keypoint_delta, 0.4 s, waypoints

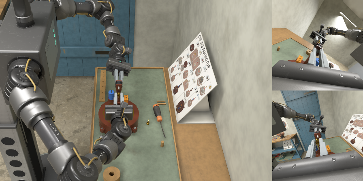R -38 1031 1057, -5 0 100, 100 0 5, 14. L -42 1033 1158, 5 1 -100, -93 -36 -5, 11. Base. Camera 1294, 2 69 73, 100 -4 0

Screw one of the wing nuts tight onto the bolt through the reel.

R500500500514500501487500500 L500499500517495501481507499 B500500501
